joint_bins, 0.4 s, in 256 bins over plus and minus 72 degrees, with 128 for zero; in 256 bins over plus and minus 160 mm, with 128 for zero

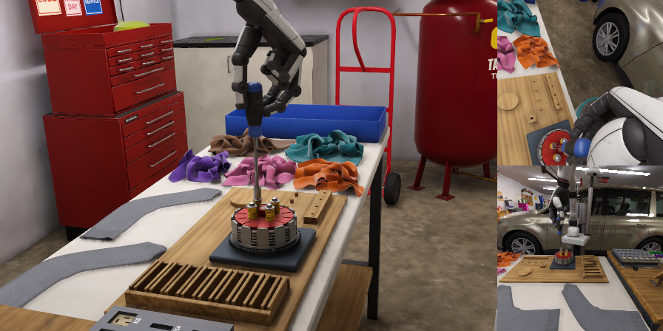R joints -17 29 58 -62 134 87, 648 133 303, 18 28 -94, -50 -80 -33, 25, tips 21 43 176, 34 88 178, 9 91 178, -14 61 80, -31 59 72. Torso joints 453. Base. Camera 11 933 506, 61 -74 -30, -78 -63 -4

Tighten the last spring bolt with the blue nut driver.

131 139 112 129 155 188 19 128 128 128 128 128 128 128 128 128 128 128 128 128 128 128 128 128 128 128
